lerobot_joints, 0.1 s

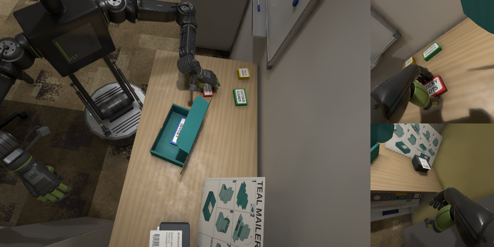R joints 72 57 -46 99 63 -82 27, 561 -315 963, 9 0 -100, 99 9 9, 35, tips 15 21 124, 21 72 125, 4 72 125, -12 72 122, -27 74 109. L joints 72 61 -75 103 42 -95 95, 515 396 816, 3 4 -100, -55 -83 -5, 44, tips 16 -20 124, 21 -79 125, 4 -79 125, -13 -80 122, -28 -76 109. Torso joints 293. Base. Camera 849 -49 1689, -27 26 -93, 61 79 4
{"right_j1.pos": 72.1, "right_j2.pos": 56.6, "right_j3.pos": -46.3, "right_j4.pos": 98.5, "right_j5.pos": 62.6, "right_j6.pos": -82.2, "right_j7.pos": 27.1, "right_grip.pos": 37, "right_thumb_x.pos": 15.1, "right_thumb_y.pos": 21.5, "right_thumb_z.pos": 124.4, "right_index_x.pos": 21.1, "right_index_y.pos": 71.7, "right_index_z.pos": 125.3, "right_middle_x.pos": 4.0, "right_middle_y.pos": 71.9, "right_middle_z.pos": 125.2, "right_ring_x.pos": -12.5, "right_ring_y.pos": 72.1, "right_ring_z.pos": 121.7, "right_little_x.pos": -27.4, "right_little_y.pos": 74.0, "right_little_z.pos": 109.4, "left_j1.pos": 72.0, "left_j2.pos": 61.0, "left_j3.pos": -74.9, "left_j4.pos": 103.2, "left_j5.pos": 41.9, "left_j6.pos": -95.5, "left_j7.pos": 94.9, "left_grip.pos": 46, "left_thumb_x.pos": 16.1, "left_thumb_y.pos": -19.9, "left_thumb_z.pos": 124.0, "left_index_x.pos": 20.6, "left_index_y.pos": -79.3, "left_index_z.pos": 125.5, "left_middle_x.pos": 3.7, "left_middle_y.pos": -79.3, "left_middle_z.pos": 125.5, "left_ring_x.pos": -12.8, "left_ring_y.pos": -79.8, "left_ring_z.pos": 121.9, "left_little_x.pos": -27.8, "left_little_y.pos": -75.7, "left_little_z.pos": 109.1, "t1.pos": 293.1, "forward.pos": 0.0, "left.pos": 0.0, "turn_left.pos": 0.0}

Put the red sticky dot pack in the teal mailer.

{"right_j1.pos": 72.1, "right_j2.pos": 56.7, "right_j3.pos": -46.3, "right_j4.pos": 98.6, "right_j5.pos": 62.6, "right_j6.pos": -82.2, "right_j7.pos": 27.2, "right_grip.pos": 37, "right_thumb_x.pos": 15.0, "right_thumb_y.pos": 21.5, "right_thumb_z.pos": 124.4, "right_index_x.pos": 21.3, "right_index_y.pos": 71.7, "right_index_z.pos": 125.1, "right_middle_x.pos": 3.9, "right_middle_y.pos": 72.4, "right_middle_z.pos": 125.3, "right_ring_x.pos": -12.5, "right_ring_y.pos": 72.8, "right_ring_z.pos": 121.6, "right_little_x.pos": -27.5, "right_little_y.pos": 74.4, "right_little_z.pos": 109.4, "left_j1.pos": 74.7, "left_j2.pos": 61.1, "left_j3.pos": -73.0, "left_j4.pos": 104.0, "left_j5.pos": 43.8, "left_j6.pos": -98.9, "left_j7.pos": 92.7, "left_grip.pos": 31, "left_thumb_x.pos": 16.0, "left_thumb_y.pos": -37.8, "left_thumb_z.pos": 120.0, "left_index_x.pos": 20.6, "left_index_y.pos": -69.3, "left_index_z.pos": 124.4, "left_middle_x.pos": 3.9, "left_middle_y.pos": -71.9, "left_middle_z.pos": 124.0, "left_ring_x.pos": -12.6, "left_ring_y.pos": -77.3, "left_ring_z.pos": 121.6, "left_little_x.pos": -27.8, "left_little_y.pos": -75.5, "left_little_z.pos": 109.1, "t1.pos": 293.1, "forward.pos": 0.1, "left.pos": -0.1, "turn_left.pos": 0.0}
